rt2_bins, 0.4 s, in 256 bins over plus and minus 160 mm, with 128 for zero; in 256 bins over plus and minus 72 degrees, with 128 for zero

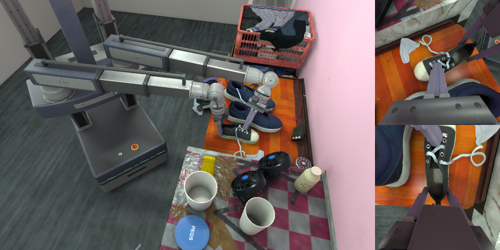R 570 415 33, 15 14 -98, 69 -72 0, 49. L 636 499 65, 19 -51 -84, -91 -41 5, 0. Camera 1034 -57 912, -52 31 -80, 53 85 -1

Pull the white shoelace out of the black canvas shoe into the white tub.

0 128 128 128 128 128 128 131 129 133 134 123 126 128 255
